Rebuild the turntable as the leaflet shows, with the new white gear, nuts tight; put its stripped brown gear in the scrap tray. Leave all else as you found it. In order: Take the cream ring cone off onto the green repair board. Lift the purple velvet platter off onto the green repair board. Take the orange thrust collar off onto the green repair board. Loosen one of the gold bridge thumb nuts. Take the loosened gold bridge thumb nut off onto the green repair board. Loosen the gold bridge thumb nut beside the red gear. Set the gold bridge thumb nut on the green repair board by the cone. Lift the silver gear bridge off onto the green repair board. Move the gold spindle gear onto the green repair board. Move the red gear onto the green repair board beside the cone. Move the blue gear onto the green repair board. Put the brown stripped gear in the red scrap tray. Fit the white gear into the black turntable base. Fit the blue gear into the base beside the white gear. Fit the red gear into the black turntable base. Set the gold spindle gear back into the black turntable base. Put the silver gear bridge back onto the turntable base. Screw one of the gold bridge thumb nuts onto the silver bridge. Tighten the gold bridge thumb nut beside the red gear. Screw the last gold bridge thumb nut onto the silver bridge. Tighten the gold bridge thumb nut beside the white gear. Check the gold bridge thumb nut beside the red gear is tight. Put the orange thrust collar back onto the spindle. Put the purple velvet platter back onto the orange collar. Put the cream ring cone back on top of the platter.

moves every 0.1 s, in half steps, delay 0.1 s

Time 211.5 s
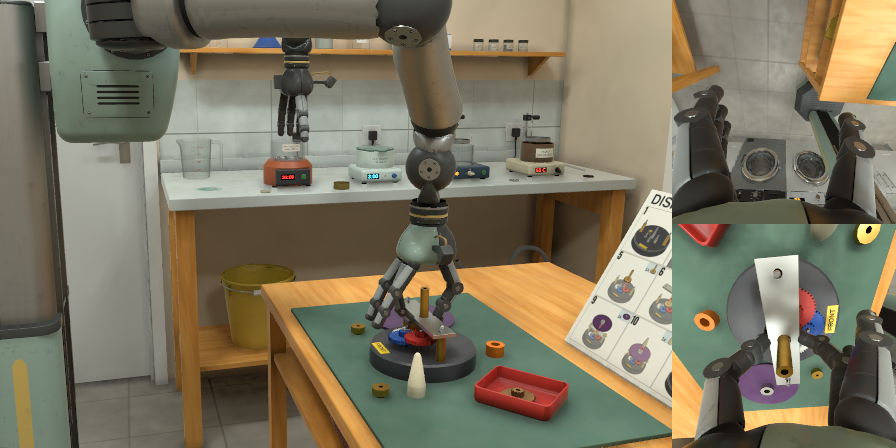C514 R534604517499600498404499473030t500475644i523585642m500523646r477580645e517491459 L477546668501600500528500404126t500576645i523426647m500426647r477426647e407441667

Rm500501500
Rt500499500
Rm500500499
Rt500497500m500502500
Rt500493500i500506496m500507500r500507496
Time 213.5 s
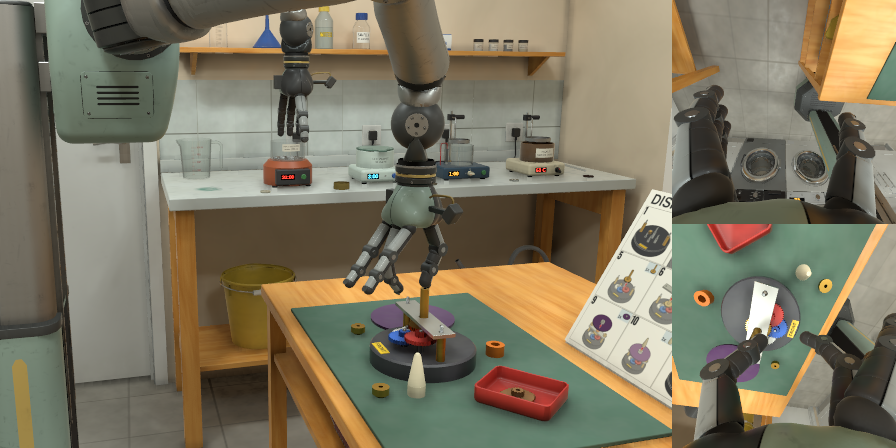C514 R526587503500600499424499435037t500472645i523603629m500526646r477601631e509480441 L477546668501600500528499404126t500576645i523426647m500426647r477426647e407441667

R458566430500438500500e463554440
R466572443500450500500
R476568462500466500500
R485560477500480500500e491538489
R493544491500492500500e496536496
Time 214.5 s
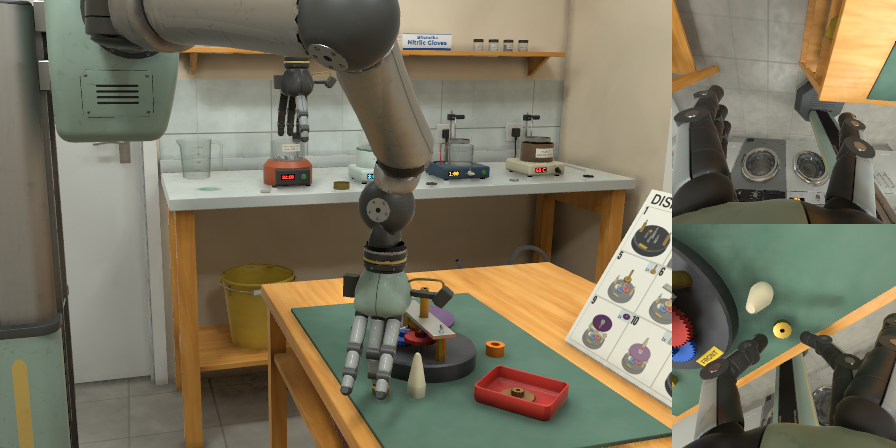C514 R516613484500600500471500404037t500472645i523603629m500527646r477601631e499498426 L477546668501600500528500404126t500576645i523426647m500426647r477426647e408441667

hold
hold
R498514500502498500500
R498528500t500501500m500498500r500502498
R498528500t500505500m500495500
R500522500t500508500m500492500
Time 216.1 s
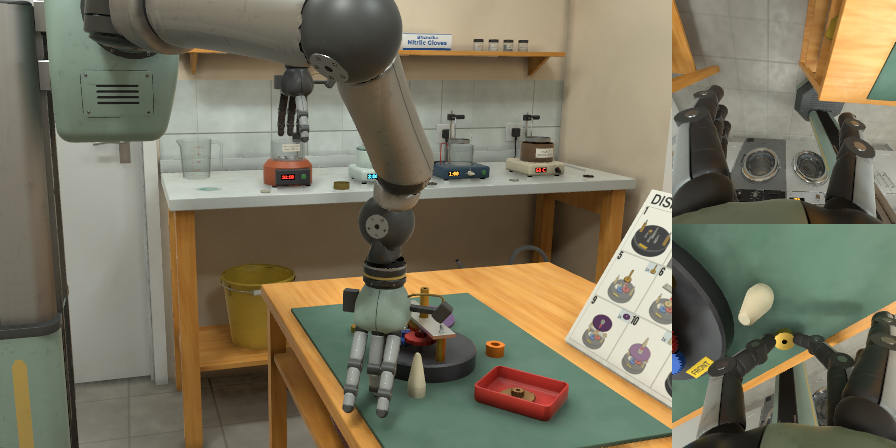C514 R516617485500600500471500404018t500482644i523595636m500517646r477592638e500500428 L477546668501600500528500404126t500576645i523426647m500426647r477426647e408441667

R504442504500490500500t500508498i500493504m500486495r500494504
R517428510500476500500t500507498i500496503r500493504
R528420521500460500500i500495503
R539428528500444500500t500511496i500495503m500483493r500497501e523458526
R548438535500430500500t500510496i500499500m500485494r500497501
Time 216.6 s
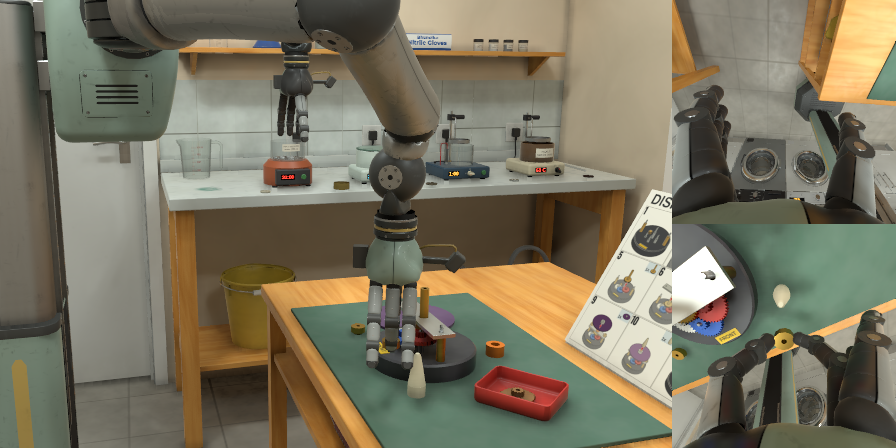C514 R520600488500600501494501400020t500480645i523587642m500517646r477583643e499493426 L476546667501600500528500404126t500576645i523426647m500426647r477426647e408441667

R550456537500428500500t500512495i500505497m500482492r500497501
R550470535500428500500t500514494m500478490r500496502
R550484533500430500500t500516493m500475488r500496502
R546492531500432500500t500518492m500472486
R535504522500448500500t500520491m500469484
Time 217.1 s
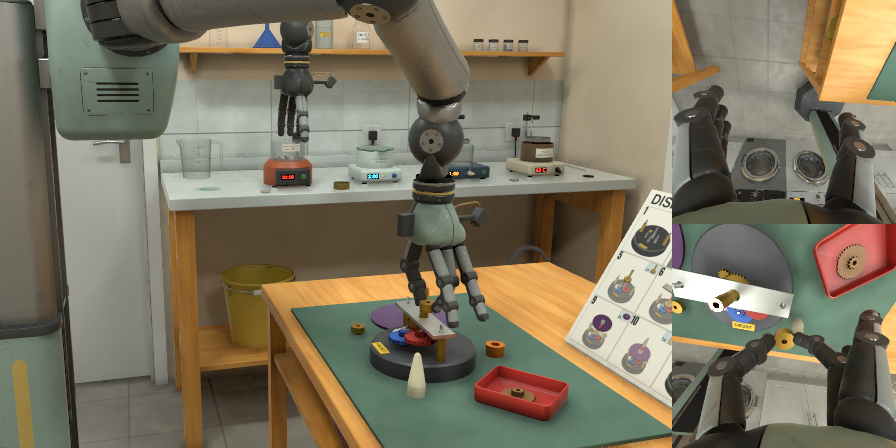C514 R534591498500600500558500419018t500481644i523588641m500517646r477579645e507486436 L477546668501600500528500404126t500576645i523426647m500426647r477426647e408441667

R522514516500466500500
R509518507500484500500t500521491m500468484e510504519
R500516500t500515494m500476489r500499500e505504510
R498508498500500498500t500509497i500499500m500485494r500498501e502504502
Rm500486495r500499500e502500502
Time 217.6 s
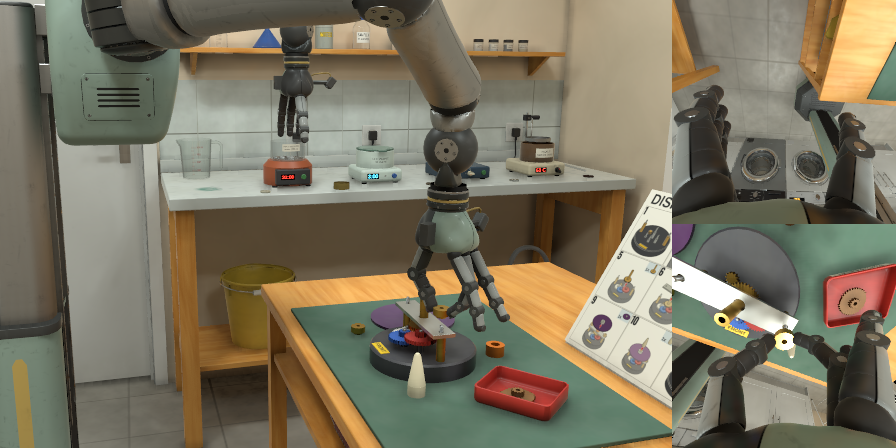C514 R539595501500600500574500433018t500481644i523588640m500517646r477577646e510486443 L477546668501600500528499404126t500576645i523426647m500426647r477426647e407442667

Rt500509497
Ri500503498r500501500
hold
R498498498
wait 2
R500504498
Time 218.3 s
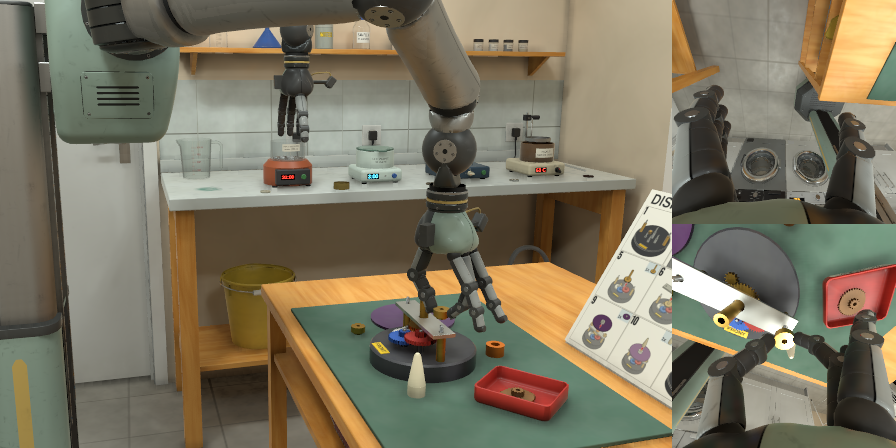C514 R539595501500600500574500433019t500481644i523585643m500518646r477577646e511486443 L477546668501600500528500404126t500576645i523426647m500426647r477426647e407441667

R500508500
R500510500
R500510498
R498510498502498500500
R498510498
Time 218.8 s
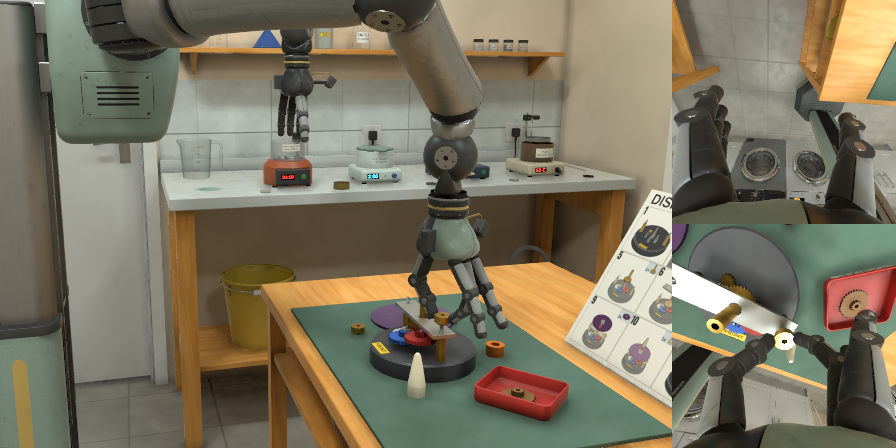C514 R539598501500600500574500433019t500481644i523585643m500518646r477577646e511487444 L477546668501600500528499404126t500576645i523426647m500426647r477426647e407441667

R498510498500500500500
R498508500
R498504500
Rt500510497m500483494r500501499
Rt500513496m500480492
Rt500515494m500477490r500500499
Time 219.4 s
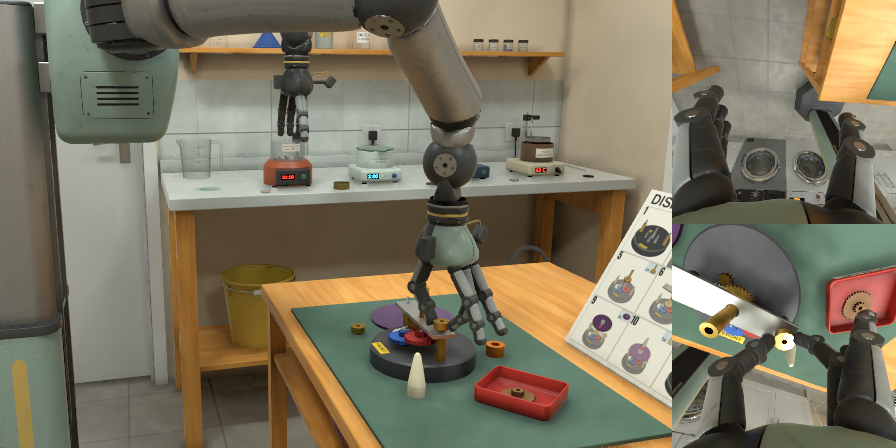C514 R539600501500600500575500433019t500481644i523585643m500518646r477578645e511489444 L477546668501600500528500404126t500576645i523426647m500426647r477426647e407441667

R498500500502508500500t500518493m500472487
R498500498500548500500t500519491m500470485
R500500496500588500500t500520491m500469484
R500500496500606500500m500470485e497516494
R500500496500612500500t500519492
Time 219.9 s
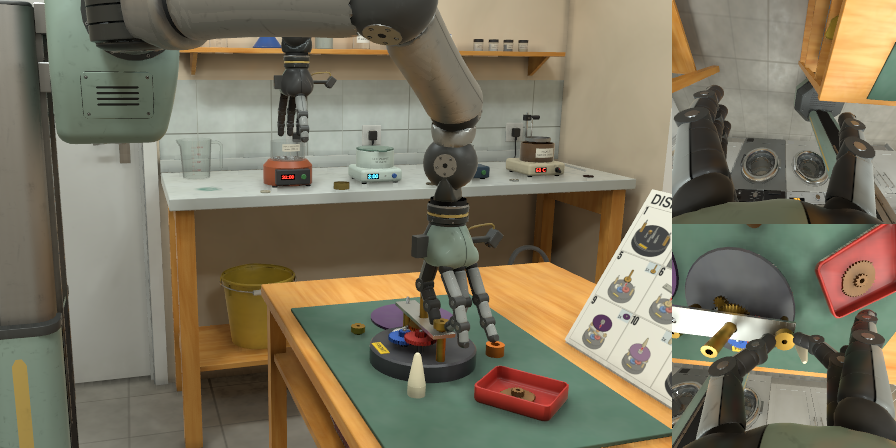C514 R539600500500600501539501408018t500482644i523585642m500517646r477577645e511491443 L477546668501600500528499404126t500576645i523426647m500426647r477426647e407441667

R500500496500614500500
R498500496498612500500
R497500494498612500500e500514500
R497500494500612498500
R495500494500610498500
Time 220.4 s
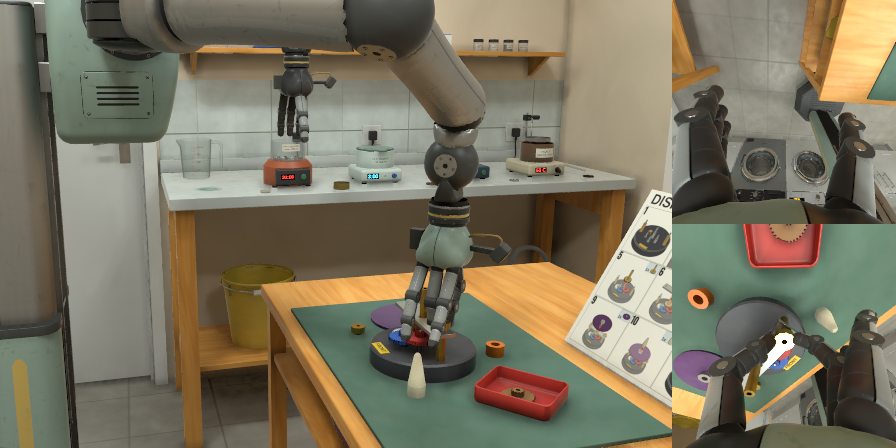C514 R539600500500600500439500421018t500482644i523585642m500517646r477577645e510495441 L477547668501600500528499404126t500576645i523426647m500426647r477426647e407441667

R495500494500610500500
R495500494500612500500
R495500494498614500500t500514494m500478490e500512504
R494500497498614500500t500505498i500501499m500492497
R494500497500604500500t500499500i500501500m500500501
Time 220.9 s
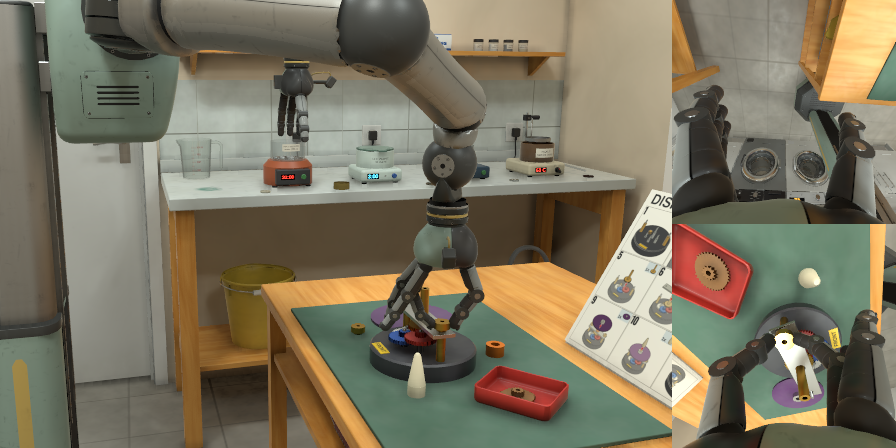C514 R539600500500600500401500514018t500481644i523585642m500517646r477577645e508499439 L477546668501600500528500404126t500576645i523426647m500426647r477426647e407441667

R494500499500562500500m500501500
R496502500i500502499
R496500502500500500500t500500499m500501500
R496500502500490500500t500498500i500502499m500503500r500503499
R498500500500456500500t500496500m500505500
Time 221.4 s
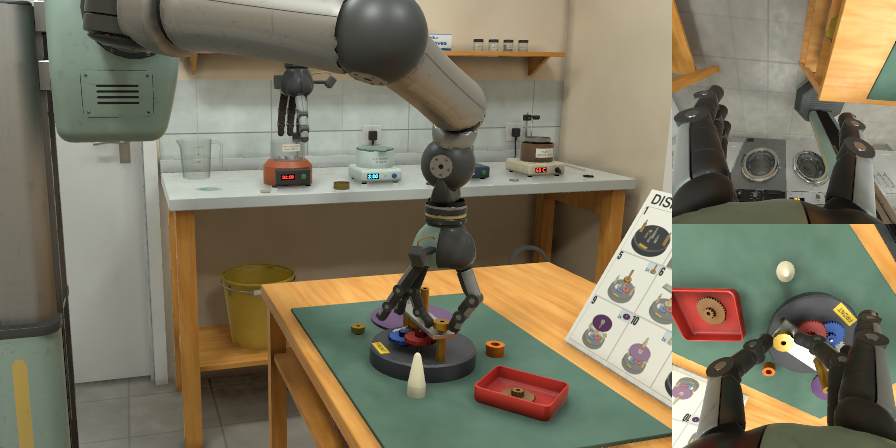C514 R538600500500600500413500549023t500478645i523586642m500519646r477577645e508501439 L477546668501600500528500404126t500576645i523426647m500426647r477426647e408441667

R498498500500418500500m500504500e505488506
R498498498502400500500m500502500
R500498498502396502500i500507495m500501500r500511494
R498498496500398502500i500506496m500501500r500514492e507484509
R500498498500398500500i500511491r500514492
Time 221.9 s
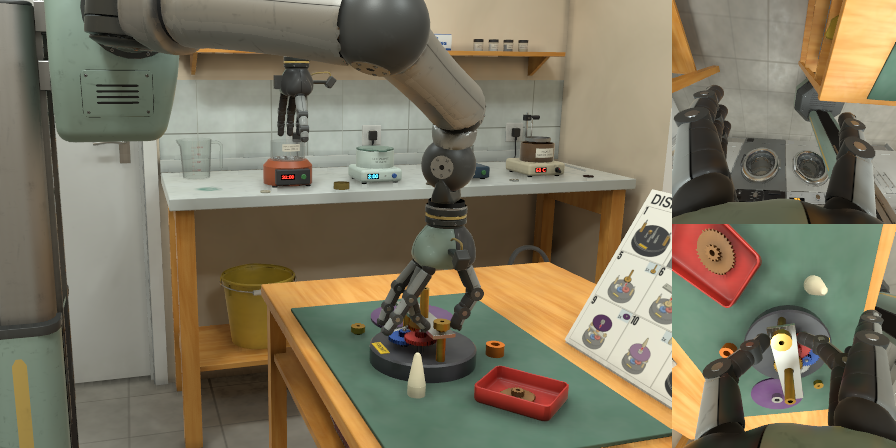C514 R538600500499600500404500471031t500475645i523589640m500523646r477585641e508499440 L477546668501600500528500404126t500576645i523426647m500426647r477426647e408441667

R500498498502398500500i500509493r500511492
R498498498502396500500t500499500i500506496m500501500r500508493
R498498498502396500500i500504497r500506495e505482508
R500498500502396500500i500504496r500505496
R500500498500396500500i500505495
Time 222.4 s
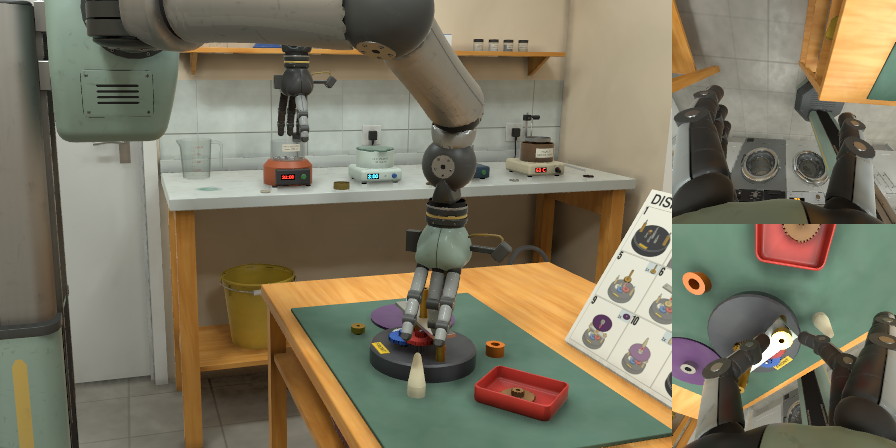C514 R538600500500600501471500404033t500474645i523598634m500524646r477601630e509494441 L477546668501600500528500404126t500576645i523426647m500426647r477426647e408441667

R500500500500398500500
R500498500502398500500i500504496
R500498500502396500500t500501500i500505496m500499500e505478513
R498498498500398500500t500505500m500496500
R498496500500404500500
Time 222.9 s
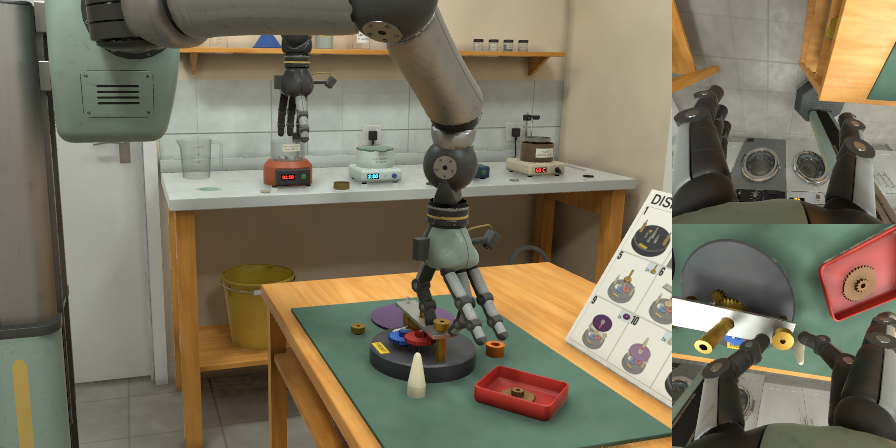C514 R539600500500600500563500422032t500474645i523599633m500524646r477602629e511490443 L477547668501600500528500404126t500576645i523426647m500426647r477426647e408441667

R498498500500440500500m500496500
Rt500504500m500496500
Rt500504500m500496500
Rt500501500m500499500
R498500496502508500500t500508497i500499500m500488495r500497502
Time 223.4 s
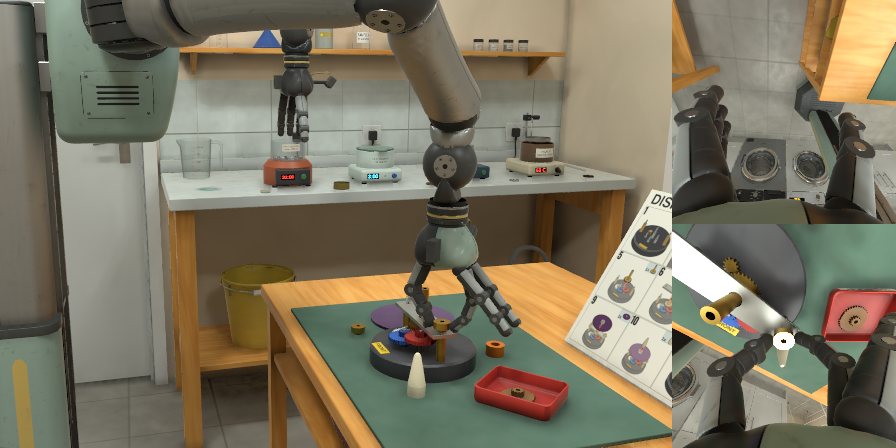C514 R539600500500600500586500450023t500479645i523602630m500519647r477602629e511488445 L477546668501600500528499404126t500576645i523426647m500426647r477426647e407441667

R498500496500544500500t500517493i500497503m500476489r500494505
R498498498500582500500t500522490i500494505m500468483r500494505
R498498498500600500500i500493505m500469484r500494505
R498498496500604500500t500522490i500493505r500494505
R498498496498604498500i500493505r500493505
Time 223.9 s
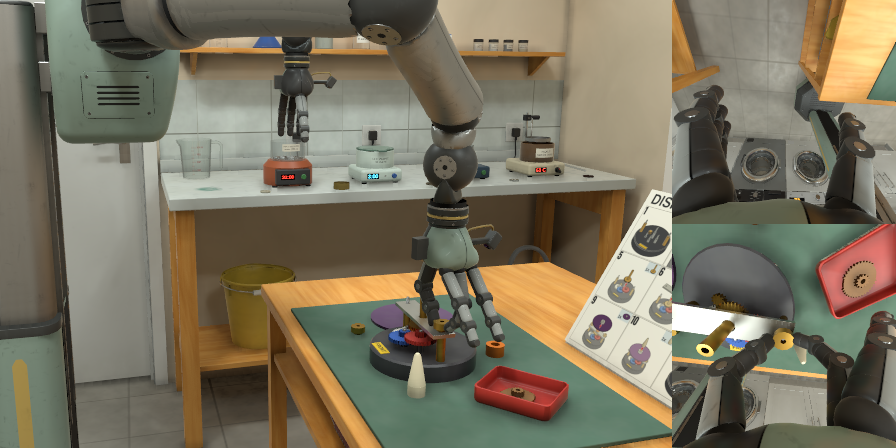C514 R539600500500600501541501409018t500481644i523594636m500516645r477595635e510491443 L477546668501600500528500404126t500576645i523426647m500426647r477426647e407441667

R498498496498604498500i500493504r500493504e500512500
R498498496500602500500i500494504m500470485r500494504
R496498496500604500500i500495503r500493504
R496498496498604500500i500495503r500493504
R496498496498604500500i500497501r500495502
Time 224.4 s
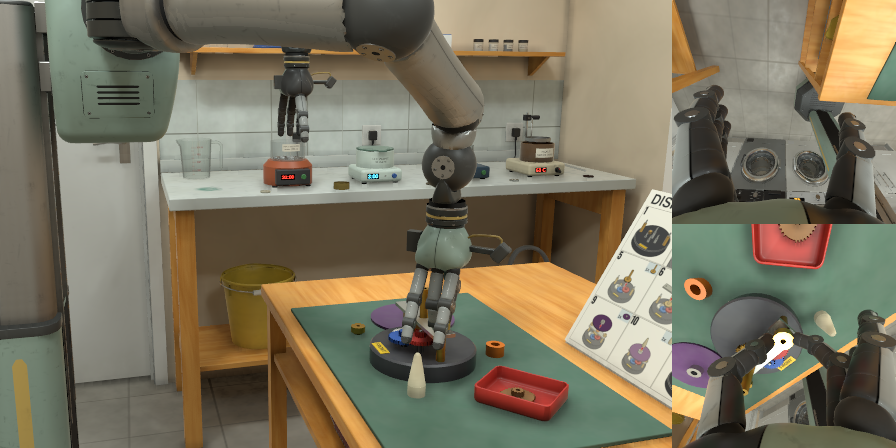C514 R539600500500600501447500415018t500481644i523585642m500516645r477585642e509495441 L477547668501600500528499404126t500576645i523426647m500426647r477426647e407441667

R496498496500602500500i500498501r500497502e498512498
R496498496500602500500i500498501r500497501
R496498496498604500500i500497501r500496501
R496498496498606500500t500517493i500498501m500477489r500499500
R496496498500602500500t500506498i500501500m500492497r500502499e500510502
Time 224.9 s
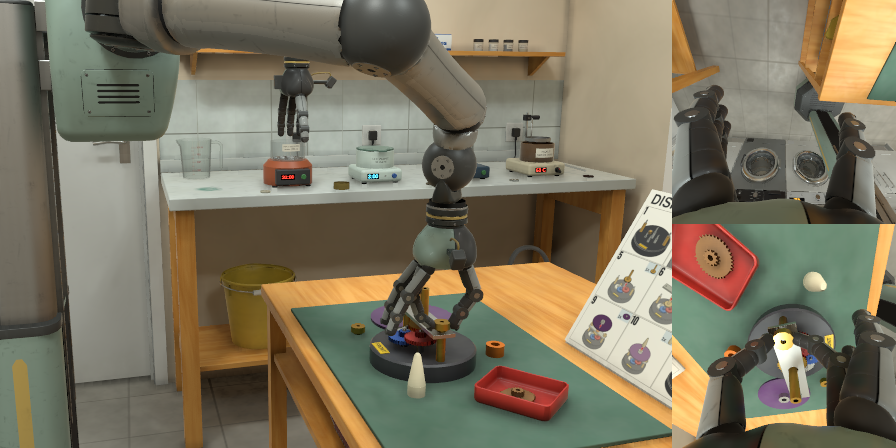C514 R539600500500600500400500497018t500481644i523580644m500516645r477578645e508499440 L477547668501600500528499404126t500576645i523426647m500426647r477426647e408441667

R496498498500596500500t500499500i500503499m500500501
R496498498500560500500m500501500r500502500
R496498496500510500500t500499500
R496498496500456500500m500500499
R496498498500416500500t500498500m500502500
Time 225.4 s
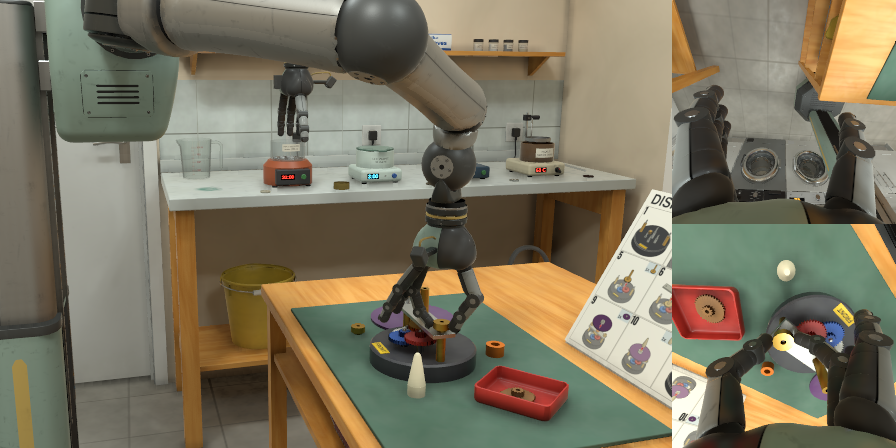C514 R538600500500600501410500544023t500478645i523583644m500518646r477582644e508501439 L477546668501600500528500404126t500576645i523426647m500426647r477426647e407441667

R498498500500398500500t500497500m500503500e507486509
R498498500500396500500t500496499
R498498500500398500500t500498499
R498500498502396500500e505484506
R500500498502396500500t500500501i500509494m500502500r500509494
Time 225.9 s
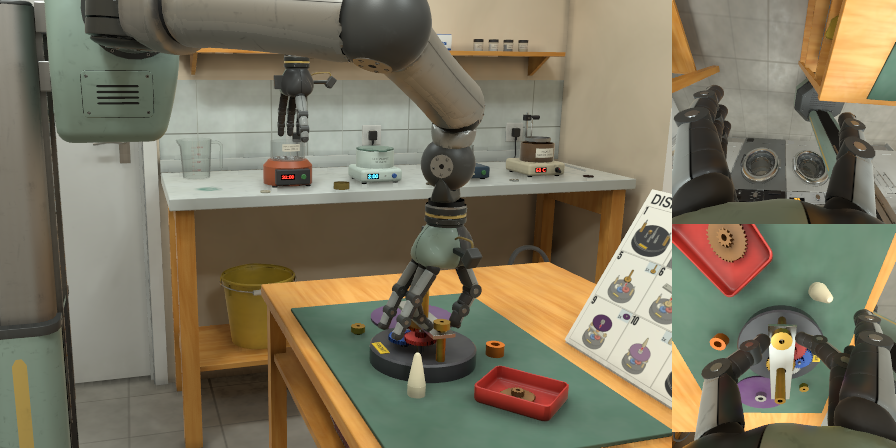C514 R538600500500600500411500454029t500475644i523583643m500521646r477582644e509498440 L477546668501600500528500404126t500576645i523426647m500426647r477426647e408441667

R500498496500396500500t500500501i500514490m500503501r500514491
R500498498500394500500i500515490r500515490
R500498498502394502500i500512491r500511492
R500498500502398502500m500501500r500508494e507484511
R500498500500398500500t500499500i500504496
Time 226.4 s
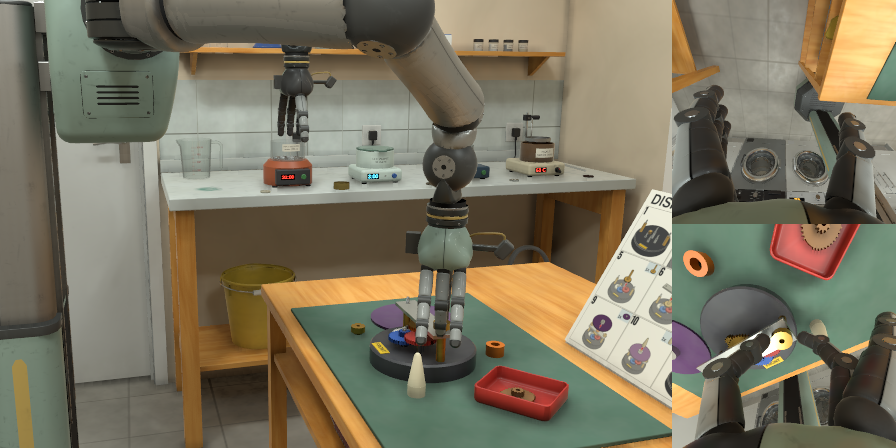C514 R539600500499600501490500401031t500474645i523599632m500524647r477598633e510494441 L477546668501600500528500404126t500576645i523426647m500426647r477426647e407441667

R498498500500396500500r500504497
R498498500502396500500t500502500m500498500
R498498500502396500500t500505500m500495500e505484510
R498500498502404500500
R500498498500440500500t500505500m500495500
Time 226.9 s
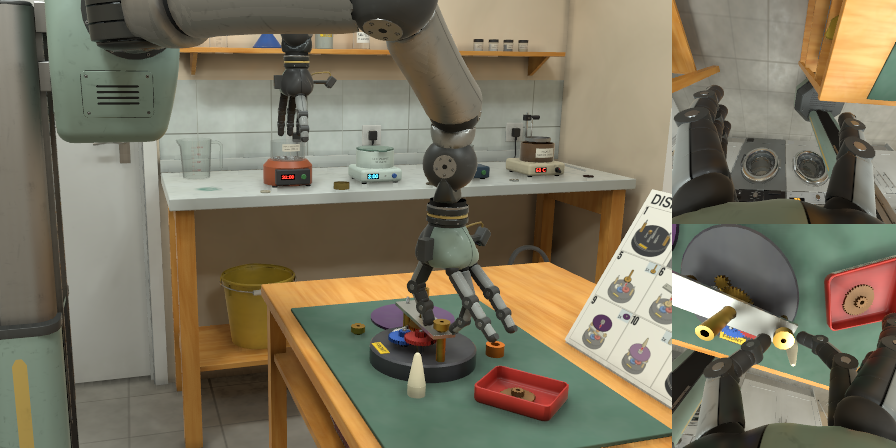C514 R539600500500600500577500436027t500477645i523602629m500521647r477601631e511489443 L477546668501600500528500404126t500576645i523426647m500426647r477426647e407441667

Rt500505500m500495500
Rt500504499m500494498
R498500498t500510496i500498502m500484494r500499501
Rt500515493i500495504m500477489r500495504
Rt500515494i500494505m500478490r500493506
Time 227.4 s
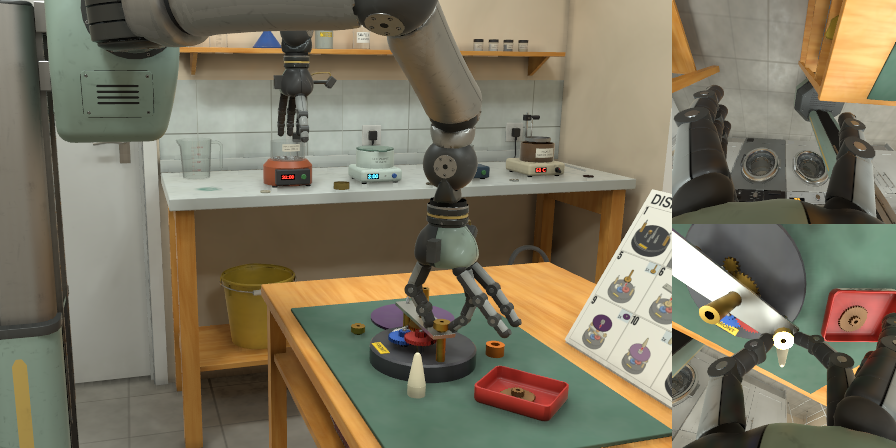C514 R539600500500600500587500450020t500480645i523601630m500517646r477600631e511488444 L477546668501600500528499404126t500576645i523426647m500426647r477426647e408441667

R498498498500524500500t500515494i500494505m500478490r500493506
R498498498500566500500t500516494i500494505m500476490r500494505
R498498498500594500500t500514495i500493505m500480492r500494504e500512496
R498498496500604498500t500511496i500493504m500484494
R498498496500602498500t500514495i500493504m500481492
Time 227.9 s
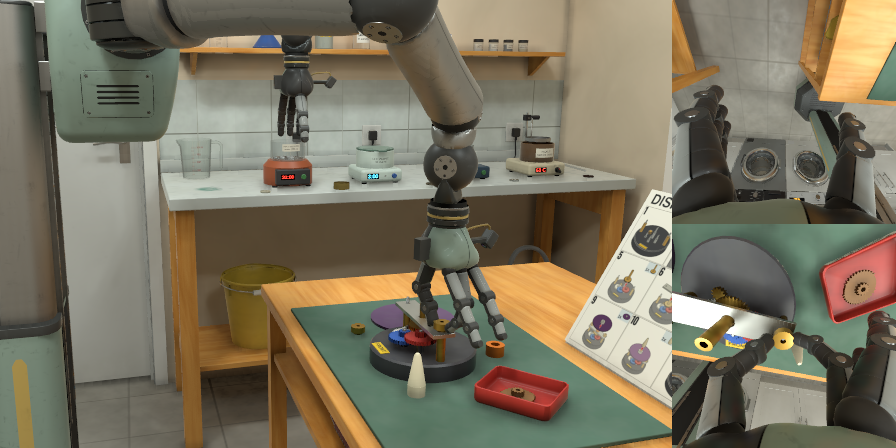C514 R539600500500600500550500413019t500480644i523592637m500517646r477590639e511490443 L477546668501600500528499404126t500576645i523426647m500426647r477426647e408441667

R498498496500604500500t500516494i500493504m500478490r500496502
R498498496500606500500t500518493i500494504m500475488
R498498498498604500500t500520492i500494503m500472487r500496502e498510498
R496498498498604500500t500522491i500494503m500470485r500495502
R496498498498604500500i500494503m500471485r500495502
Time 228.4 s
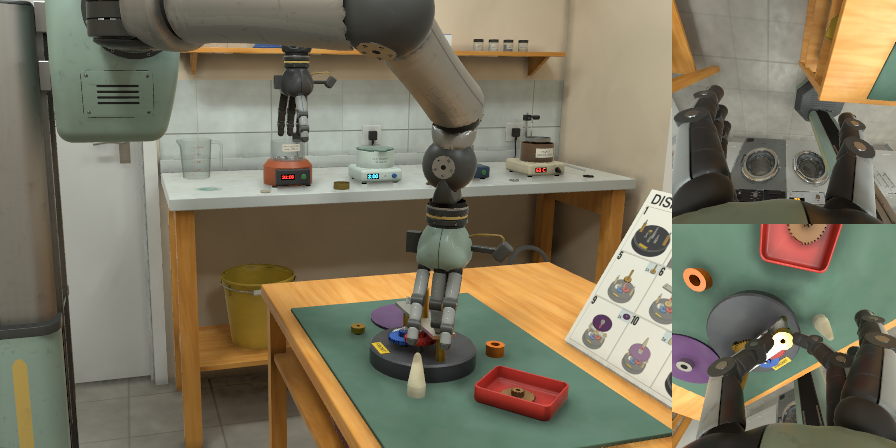C514 R539600500500600500455500410018t500480644i523582643m500516646r477585642e509495441 L477546668501600500528500404126t500576645i523426647m500426647r477426647e407441667

R496498496500602500500t500520492m500472486r500495502
R496498496500604498500
R496498496498606500500t500519492m500473487r500497501e500512502
R496498498498606500500
R496498498500604500500t500510497m500486495r500499500
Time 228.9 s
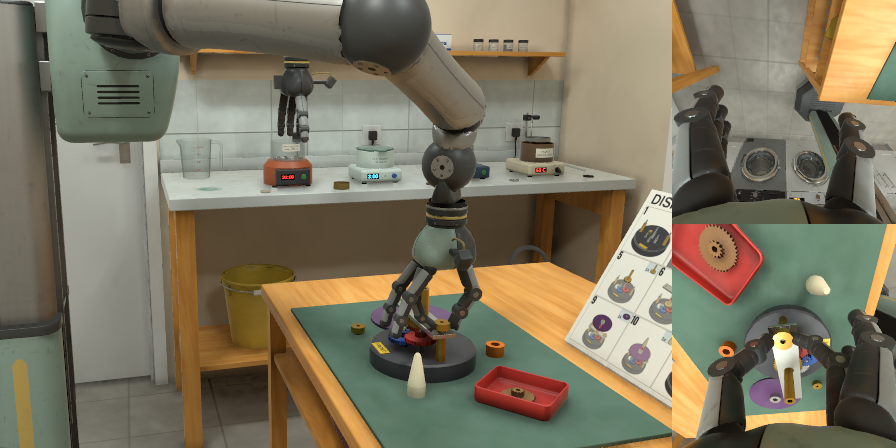C514 R539600500500600500401500488018t500480645i523577645m500516646r477578645e509499440 L477547668501600500528499404126t500576645i523426647m500426647r477426647e407441667

R496496498500602500500t500501500m500499500r500502499
R496498498500580500500t500499500m500501500e500506502
hold
R496498498500482500500t500500499m500500499
R496498498500434500500t500499499m500500499
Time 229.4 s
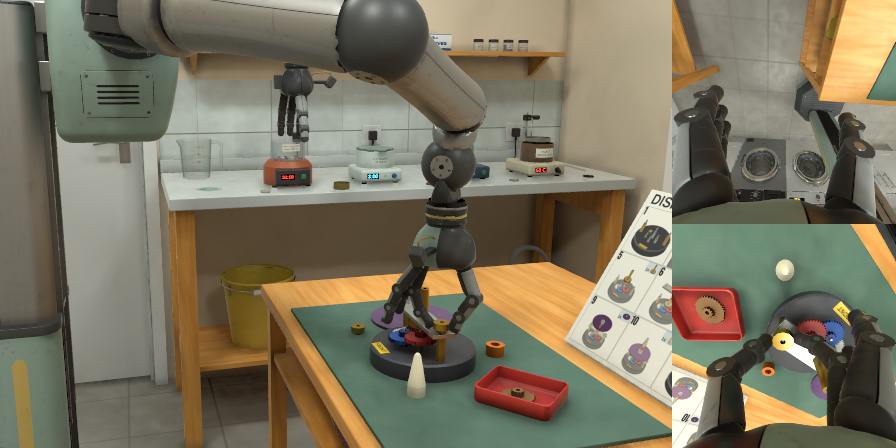C514 R538600500500600501412500548023t500478645i523577645m500518646r477579644e508501439 L477546668501600500528500404126t500576645i523426647m500426647r477426647e407441667

R498498498500406500500t500496500i500502499m500505500r500502500
R500498498500396500500t500495500i500513493m500506501r500510495
R498498498502396500500i500517491r500513492e507486509
R498498498502396500500t500498500i500518488m500503500r500513491
R500498498500398500500t500501500i500512491m500502500r500512492
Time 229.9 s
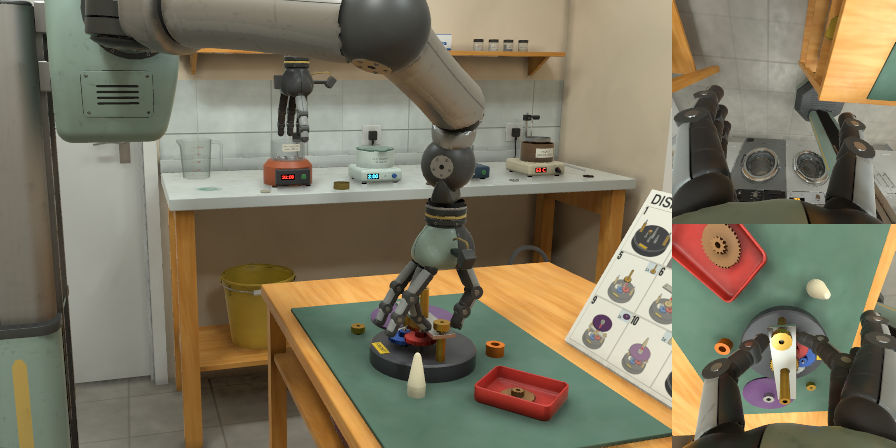C514 R538600500500600500408500462032t500473645i523591638m500523647r477589639e508498440 L477546668501600500528500404126t500576645i523426647m500426647r477426647e408441667

R500500498500398500500t500501500i500507494
R500498498502396500500i500507494r500506496e507482509
R500498498502398500500r500504497
R500498500500398500500i500506494
R498500500500398500500i500504496
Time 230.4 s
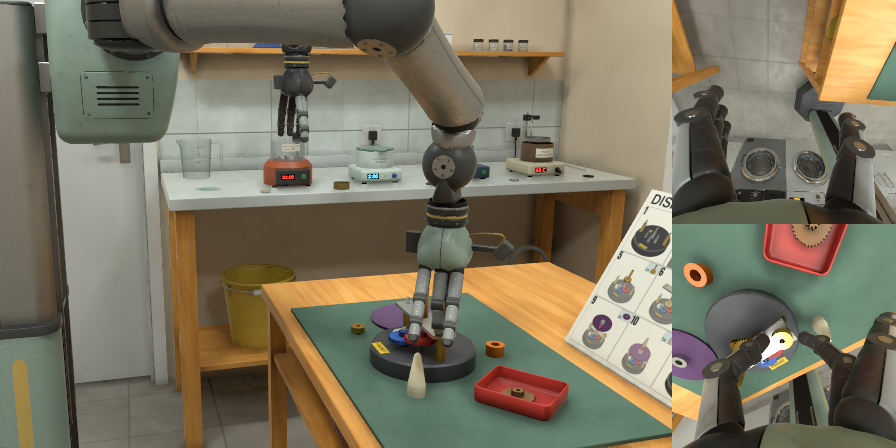C514 R539600500500600500480500402033t500474645i523600632m500524646r477602630e509494441 L477546668501600500528500404126t500576645i523426647m500426647r477426647e407441667

R498498500500398500500r500501499
R500498498502396500500i500502498
R500498498502396502500t500503500i500503497m500497500e505480513
R498498498500398500500t500505500m500495500
R498498500500420500500
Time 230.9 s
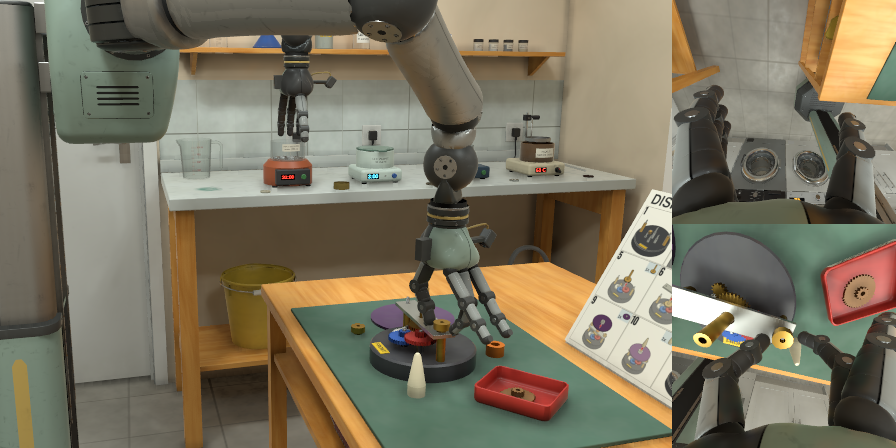C514 R539600500500600501569501428031t500475645i523599632m500523646r477602630e511490443 L477546668501600500528500404126t500576645i523426647m500426647r477426647e407441667

R498500500500460500500t500505500m500495500
Rt500505500m500495500
Rt500503499m500495498r500501499
Rt500511496i500501499m500482493r500499501
R498498498500524500500t500519492i500498502m500471486r500495504
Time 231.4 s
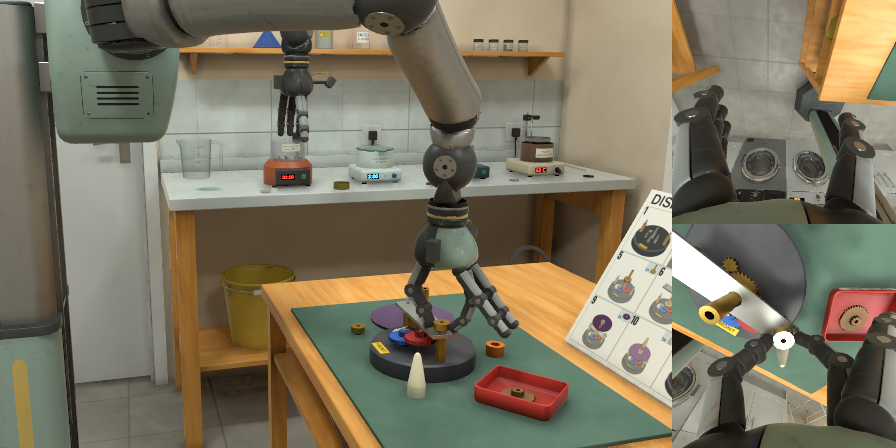C514 R539600500500600500586500450021t500479645i523599633m500518646r477601631e511488444 L477546668501600500528500404126t500576645i523426647m500426647r477426647e407441667

R498498498500566500500t500521490i500495504m500469484r500493506
R498498498500594500500t500522490i500494504m500469484r500493506
R498496498500604500500t500521491i500494504m500470485r500494505
R498496498500604498500i500494504r500494504e500514496
R498496496498604498500i500493504m500471485
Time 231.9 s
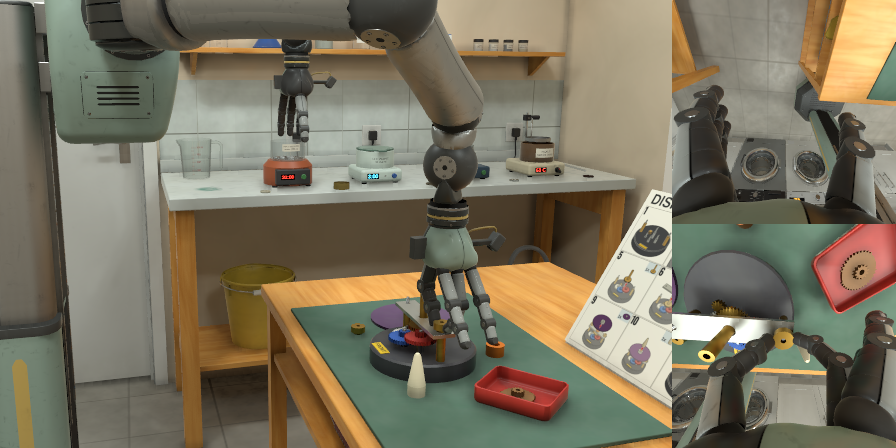C514 R539600500500600501532501405018t500481644i523591638m500516646r477592638e510492442 L477546668501600500528499404126t500576645i523426647m500426647r477426647e407441667

R498496496498604500500
R498498496500606500500t500520492i500495503m500472486r500496502
R498498496500606500500i500495503r500495503e498514496
R496496496500602500500
R496496496498602500500r500495503
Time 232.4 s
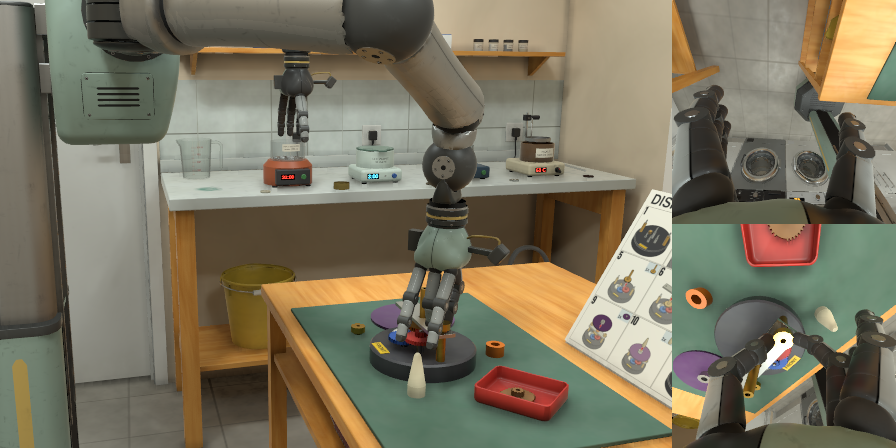C514 R539600500500600501439500421018t500480644i523583643m500516646r477586642e509496441 L477546668501600500528499404126t500576645i523426647m500426647r477426647e407442667

R496498496498606500500
R496498498498606500500t500519492m500474487r500498501e498512500
R496496496500604500500
R496498496500602500500t500510497m500486495
R496496498498604500500t500500501m500499500r500501500e500510502
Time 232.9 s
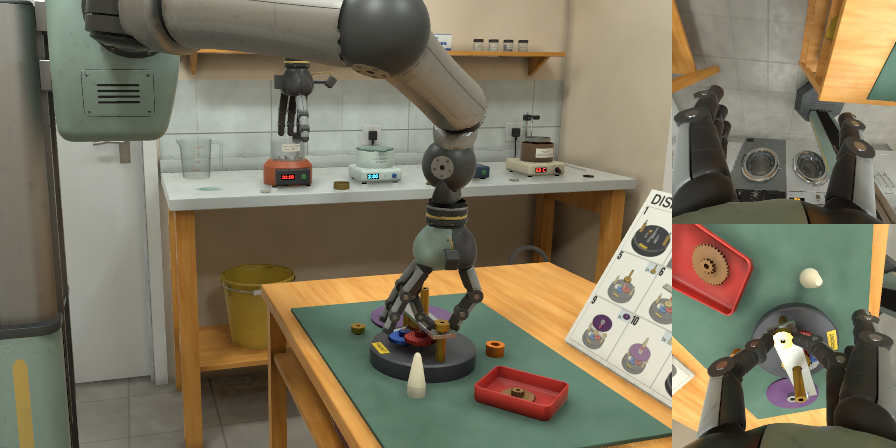C514 R539600500500600501400500507018t500480645i523581644m500516646r477582644e508499439 L477547668501600500528499404126t500576645i523426647m500426647r477426647e408441667

R496496498498578500500t500499500m500501500
hold
R496498496500482500500t500500499m500500499
R496500496500434500500t500500499m500501499
R498500498500406500500t500496499i500502499m500505500r500501499
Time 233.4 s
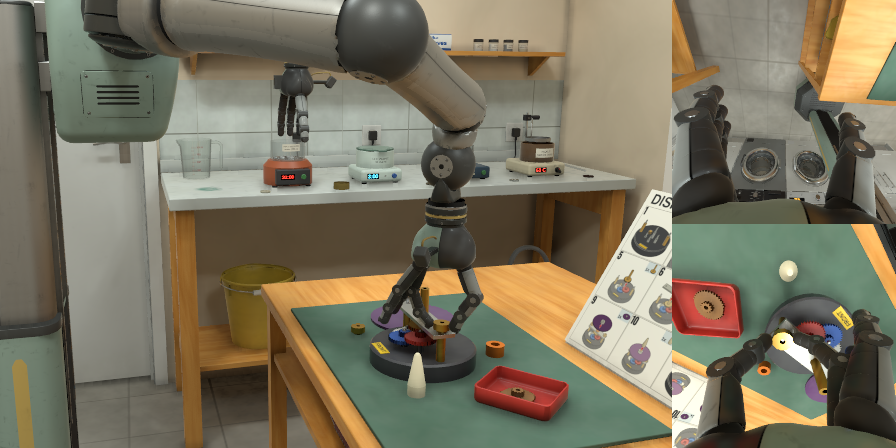C514 R538600500500600500407500537023t500477645i523581644m500518646r477583644e508501439 L477546668501600500528500404126t500576645i523426647m500426647r477426647e407441667

R498498500502398500500t500495500i500511493m500506501r500509494e507486509
R500498500502398500500t500495500i500512492r500510493
R500498498500396500500t500498500i500513492r500515489
R498498498500396500500i500512491r500510492
R500498498502396500500t500501500i500509493m500501500r500509493e507482509
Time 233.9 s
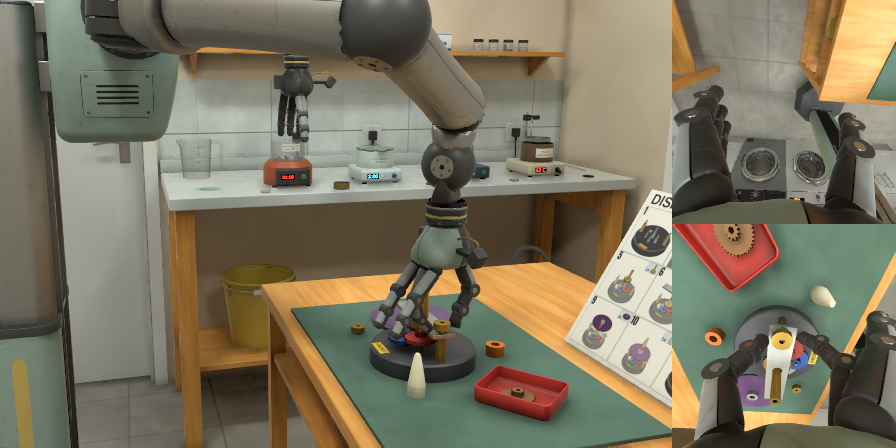C514 R538600500500600500416500445033t500473645i523594636m500523647r477595635e509498440 L477546668501600500528500404126t500576645i523426647m500426647r477426647e408441667

R500500496500396500500i500506495
R500498498500396500500r500503497
R498498500502398500500i500502498r500501499
R498498500502398500500
R498498498500398500500
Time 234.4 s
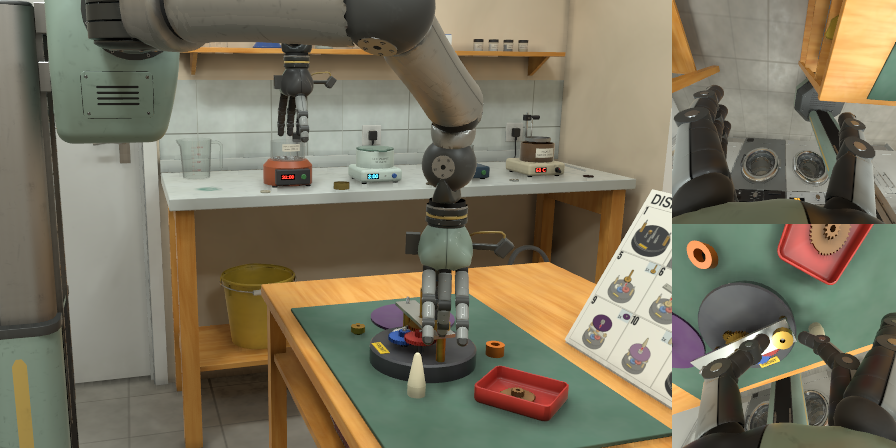C514 R539600500500600501498501400033t500474645i523602630m500524647r477602630e510493441 L477546668501600500528500404126t500576645i523426647m500426647r477426647e407441667

R500498498500396500500e507480513
R500498500500396502500t500503500m500496500
R500498500500396500500t500504500m500495500
R498500500502420500500t500504500m500495500
R498498498502462500500t500504500m500495500
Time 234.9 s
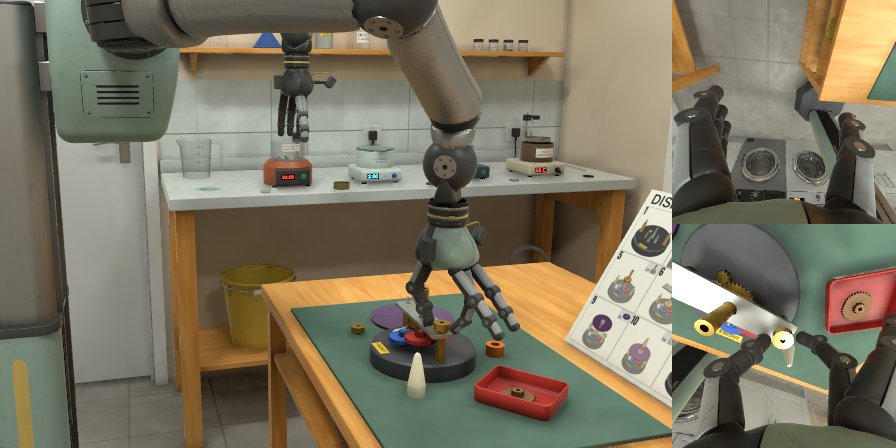C514 R539600500500600500581500441027t500476645i523602629m500521647r477602629e511489444 L477547668501600500528500404126t500576645i523426647m500426647r477426647e408441667

R498498498500492500500t500504500m500496500
Rt500504500
R498500498500500500500t500507497i500498502m500488495r500498502
Rt500515494i500495504m500475488r500494505
Rt500520491i500494505m500469483
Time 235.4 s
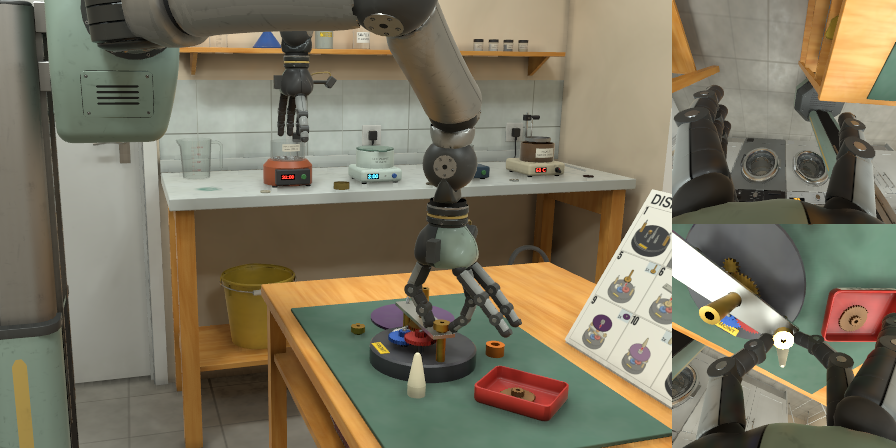C514 R539600500500600500586500449020t500479645i523602630m500517646r477602630e511488444 L477546668501600500528499404126t500576645i523426647m500426647r477426647e407441667

R498498498500524500500i500494505m500470485r500494505
R498496498500566500500t500521491i500494505m500468484r500494505
R498496498500594500500i500493505r500493505
R498498498500604500500i500493504m500468483r500493505e500512498
R496498498498606500500i500493504m500469483
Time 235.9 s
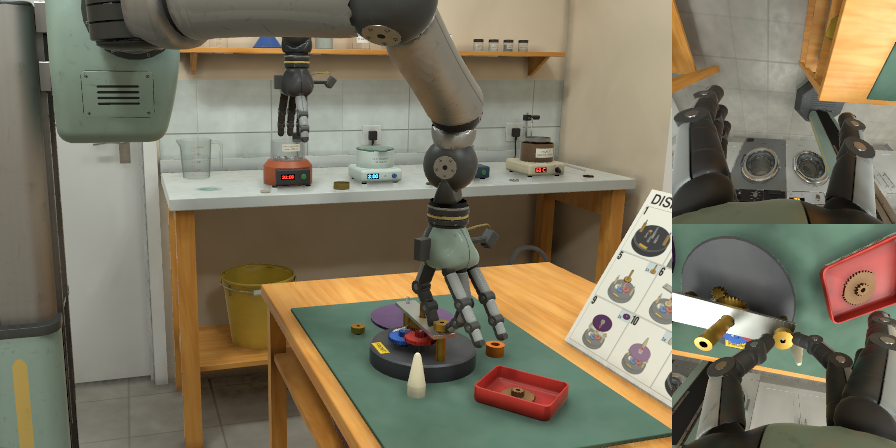C514 R539600500500600501550501413018t500480644i523592637m500516646r477592638e510491443 L477546668501600500528500404126t500576645i523426647m500426647r477426647e407441667

R496496498498602498500i500493504m500470484r500495503
R496498498500604498500t500520492i500493504m500470485
R498498498500604500500i500493504
R498496496500604500500i500493503m500471485r500497502
R496496498500604500500
